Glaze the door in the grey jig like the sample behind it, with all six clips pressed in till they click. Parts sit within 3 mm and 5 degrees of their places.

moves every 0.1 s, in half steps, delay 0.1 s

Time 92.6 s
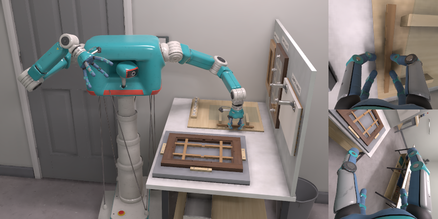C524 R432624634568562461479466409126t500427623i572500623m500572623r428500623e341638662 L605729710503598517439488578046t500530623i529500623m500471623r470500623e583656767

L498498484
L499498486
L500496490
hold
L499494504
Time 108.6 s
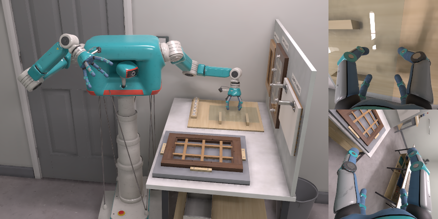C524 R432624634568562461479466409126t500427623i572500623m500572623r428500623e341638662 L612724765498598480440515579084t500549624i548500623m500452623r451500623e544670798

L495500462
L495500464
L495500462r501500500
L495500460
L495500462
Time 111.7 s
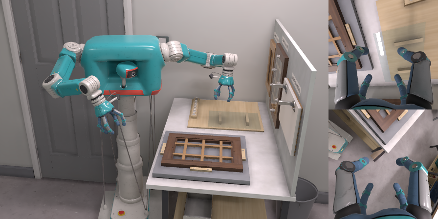C524 R451678599544589491488496401082t500452623i547500623m500547623r453500623e379643654 L583685710487598488460506591084t500549623i549500623m500451623r451500623e576651783

R516538472506500509500 L438500414501512504500
R507520486503500505500 L438500414499512504500
R501506496 L438498414499510504500
L436496415501510504500
L438498414501512506500
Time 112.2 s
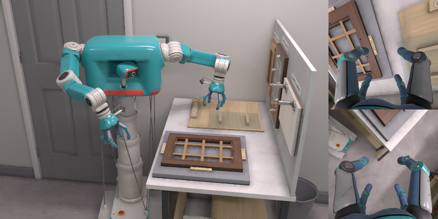C524 R454686594540592496488500401084t500451623i549500623m500549623r452500623e389640655 L565685686482598491469503595084t500549623i549500623m500451623r451500623e589648758

L441500416499512506500
L439498416499510506500
L436498415499510504500e503500386
L438498414499512504500e489524385
L438498414499512506500
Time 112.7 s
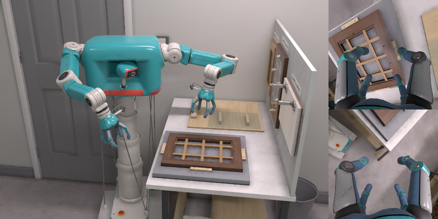C524 R454685594540592495488500401084t500451623i549500623m500549623r452500623e389640655 L547685663477597495479501598084t500549623i549500623m500451623r451500623e592646727

L436498413499510506500
L436498413499510506500
L436498415499512506500
L436498415497512505500
L436496415497512505500
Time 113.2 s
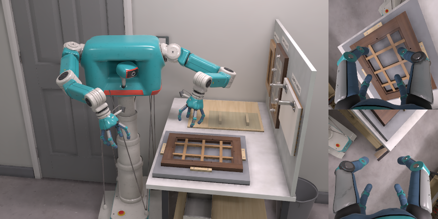C524 R454686594540592495488500401084t500451623i549500623m500549623r452500623e389640655 L530686639471596498490499599084t500549623i549500623m500451623r451500623e580655698

L437496416499510506500
L436498415499510506500
L436498415499510506500
L436498415497510505500
L437498416497510505500
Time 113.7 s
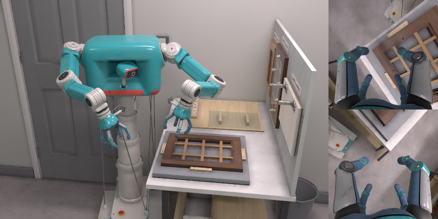C524 R454686594540592495488500401084t500451623i549500623m500549623r452500623e389640655 L512686616466594502500498600084t500549623i549500623m500451623r451500623e560655675

L439496416499510506500
L441496417499510506500
L444498423498510507500
L454498439497508505500
L466496455499504502500
